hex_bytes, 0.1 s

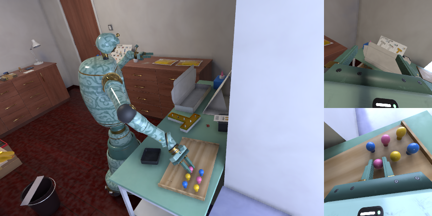R 52 844 719, 56 70 -44, -62 0 -79, 25. L -168 485 1781, 99 7 -15, -14 -7 -99, 110. Base. Camera 882, -7 52 85, 99 13 0

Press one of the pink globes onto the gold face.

800800800800800800FFF800800800800800800000800800800
